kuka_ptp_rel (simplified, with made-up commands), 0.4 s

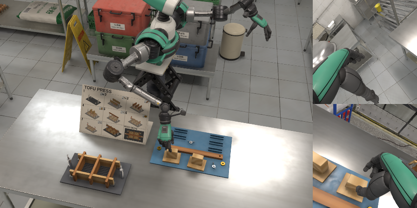R joints 84 116 -111 119 33 -55 116, 288 -594 917, 25 4 -97, 14 -99 -1, 26, tips 15 18 124, 15 75 126, 6 43 74, -10 40 66, -22 39 59. L joints 91 21 -49 81 50 -105 42, 574 90 1275, 0 0 -100, -100 0 0, 96, tips 15 12 123, 21 -106 124, 4 -106 125, -13 -107 122, -28 -104 102. Torso joints 331. Base. Camera 612 -1699 2330, -25 68 -69, 93 36 1

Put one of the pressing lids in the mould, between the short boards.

R: PTP_REL {A1 -0.05, A2 -1.11, A3 -0.73, A4 -0.62, A5 -0.61, A6 0.46, A7 0.82}
R: GRIP(26.5)
L: PTP_REL {A1 0.00, A2 -0.03, A3 -0.02, A4 -0.15, A5 -0.02, A6 0.08, A7 -0.07}
